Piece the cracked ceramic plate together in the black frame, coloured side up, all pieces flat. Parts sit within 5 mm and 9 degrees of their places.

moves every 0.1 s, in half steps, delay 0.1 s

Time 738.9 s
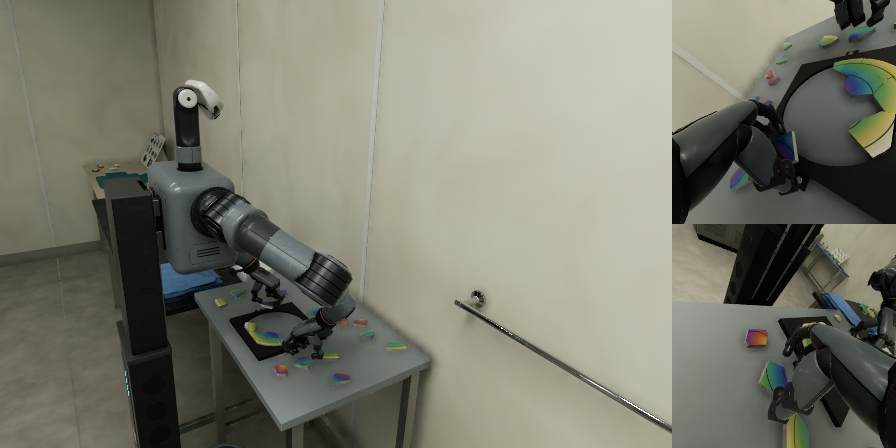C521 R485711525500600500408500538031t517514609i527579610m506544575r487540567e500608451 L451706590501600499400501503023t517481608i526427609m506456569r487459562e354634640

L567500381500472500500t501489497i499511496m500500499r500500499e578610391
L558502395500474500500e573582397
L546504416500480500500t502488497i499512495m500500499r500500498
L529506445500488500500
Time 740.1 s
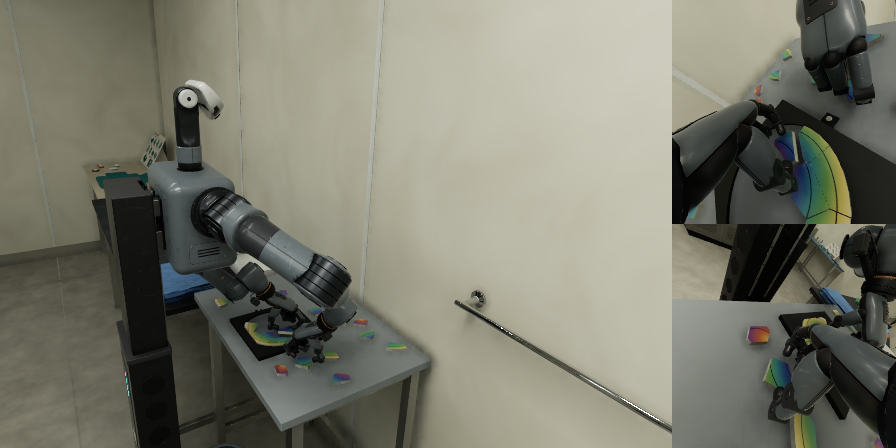C521 R485712525500600500409500541031t517514609i527579610m506544575r487540567e499608451 L468708558501600500403501476023t516481608i526427609m506455566r487458558e374661610

Lt503481494i499518492m500500499
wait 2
R497502501 L502502501500498500500
R496506502500502500500 L503504502501496498500t503480494i499519491m500500499r500499499
R496512502 L502508501
R497514501 L502512501500498500500
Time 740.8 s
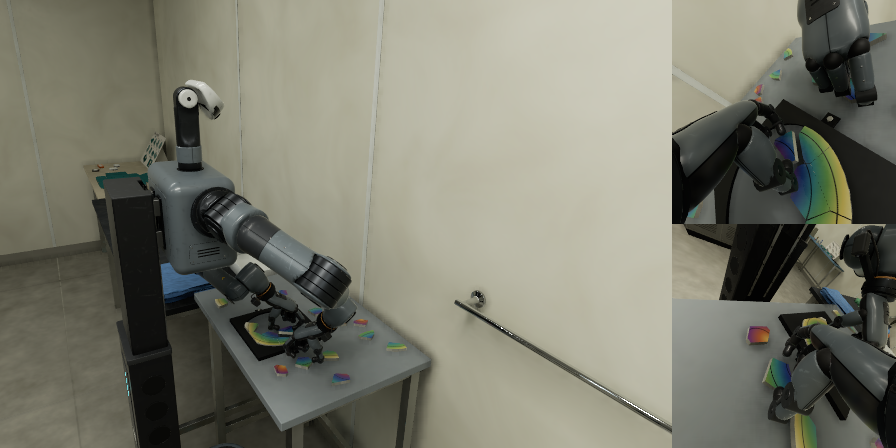C521 R485713525500600500409500541031t517514609i527579610m506544575r487540567e499609451 L469708558501600500403501474023t516481608i526427610m506455564r487458557e374661610

R497512501 L502512501
R500508500 L500510500
L498508499
R500500500 L498506496
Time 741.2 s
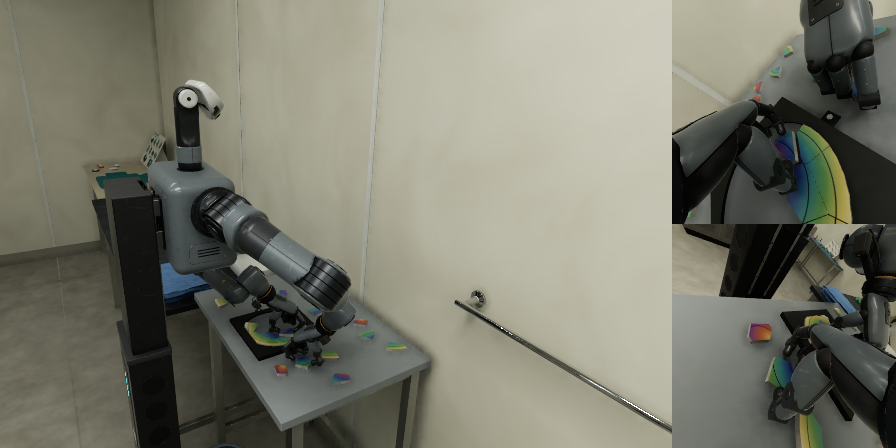C521 R484715525499600500409500542031t517514609i527579610m506544575r487540567e499611452 L469711558501600500404501473023t516481608i526427610m506455564r486457557e374662609

L496504495
L496502495
hold
hold
